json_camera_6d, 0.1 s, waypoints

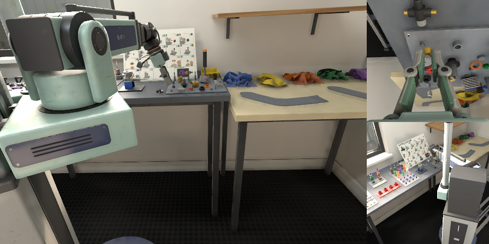R -70 -193 994, 39 83 39, 3 -44 90, 10. Base. Camera 1161, -5 -90 -44
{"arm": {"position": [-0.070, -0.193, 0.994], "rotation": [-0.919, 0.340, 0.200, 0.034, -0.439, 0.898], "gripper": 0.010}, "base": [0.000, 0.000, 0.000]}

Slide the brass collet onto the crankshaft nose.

{"arm": {"position": [-0.092, -0.203, 1.016], "rotation": [-0.997, -0.076, 0.002, 0.036, -0.442, 0.897], "gripper": 0.000}, "base": [0.000, 0.000, 0.001]}
